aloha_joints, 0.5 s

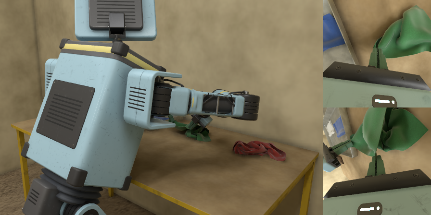R joints 106 34 -95 93 98 -41 -133, 558 -32 875, 15 64 -75, 13 -77 -63, 2. L joints 111 35 -96 94 72 -60 -146, 603 132 869, 35 -21 -91, -50 -87 1, 3. Torso joints 409. Base. Camera -651 -887 1366, 73 64 -26, 66 -75 1
[1.935, 0.617, -1.676, 1.641, 1.255, -1.056, -2.551, 0.03, 1.858, 0.591, -1.651, 1.621, 1.707, -0.723, -2.325, 0.02, 0.409, 0.000, 0.000, 0.000]

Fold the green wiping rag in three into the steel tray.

[2.051, 0.642, -1.641, 1.772, 1.279, -1.263, -2.227, 0.00, 2.005, 0.612, -1.667, 1.713, 1.662, -0.819, -2.183, 0.00, 0.408, 0.000, 0.000, 0.000]
